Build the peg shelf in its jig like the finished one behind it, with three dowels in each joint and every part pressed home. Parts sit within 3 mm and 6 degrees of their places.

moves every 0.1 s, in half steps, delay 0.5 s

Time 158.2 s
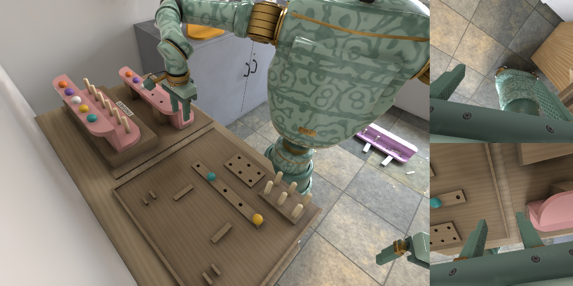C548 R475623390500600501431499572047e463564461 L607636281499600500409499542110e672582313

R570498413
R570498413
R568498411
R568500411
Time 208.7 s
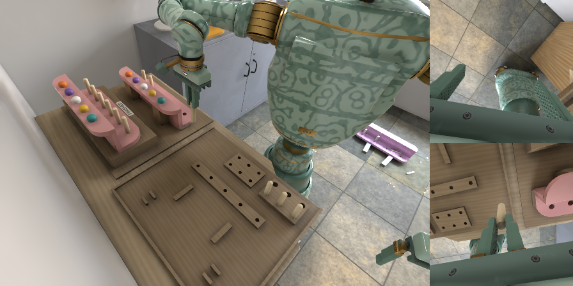C548 R482611394501600499431501572015e464564465 L607636281499600500409499542110e672582313

R448502604e559490558
R449502602e555488550
R449506599
R449514599
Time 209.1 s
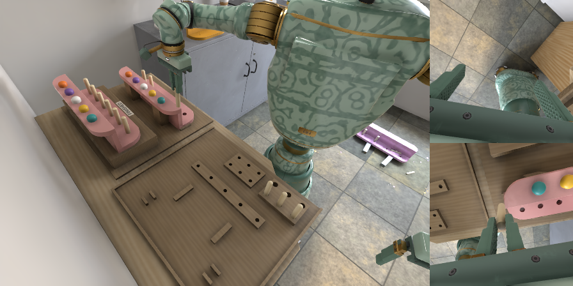C548 R467612414500600498431501572015e476576484 L607636281499600500409499542110e673582313

R451524599e542516525
R455542594e536530515
R459558582e526546502
R468570561e521558493
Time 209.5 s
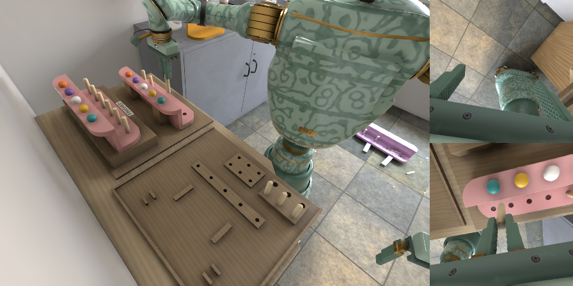C548 R456612435500600499431501572015e489577497 L607636281499600500409499542110e672582313

R481574541e517564485
R491564521e514552485
R497546508e509534489
R500522503e504514495
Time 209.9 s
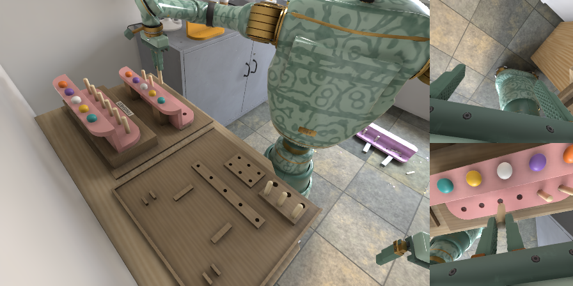C548 R445617455500600498431501572015e498582502 L607636281499600500409499542110e672582313

Re501506498
hold
hold
R500512500
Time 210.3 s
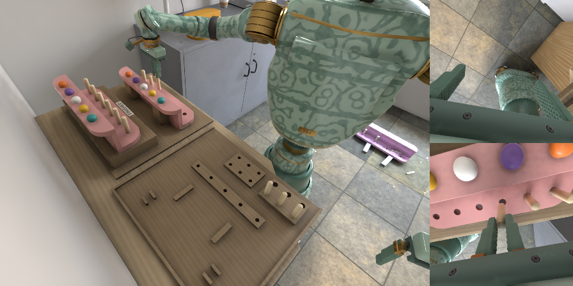C548 R440632465500600499431501572015e502594500 L607636281499600500409499542110e672582313

R500524500e502506497
R500526500e503502500
R502524501e503502500
R502524501e504508498
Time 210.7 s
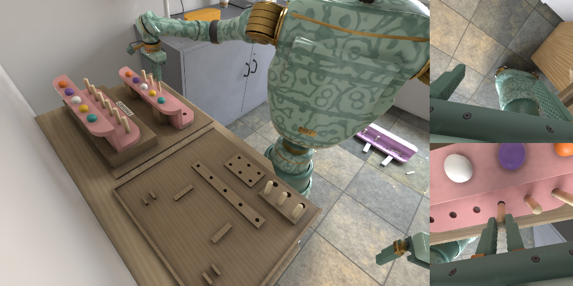C548 R440635465500600499431500572015e502596499 L607636281499600500409499542110e672582313

R500520500500500500500e504512495
R500516500e502514494
Re502510497
hold
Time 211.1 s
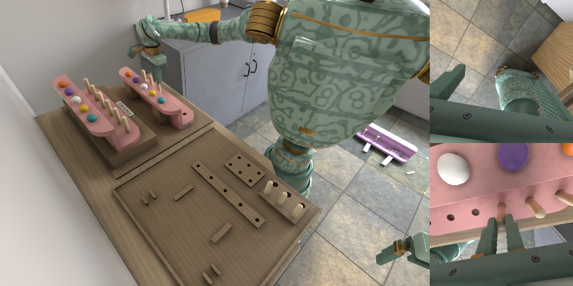C548 R440639465500600499431500572015e503597499 L607636281499600500409499542110e672582313

R502516501
hold
R500510500
R500504500500500497512
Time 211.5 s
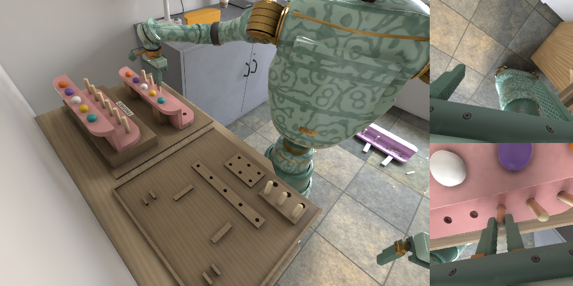C548 R440641465499600500431500572015e503598499 L608636281499600500409499542110e672582313

R502502501
hold
hold
R500494500
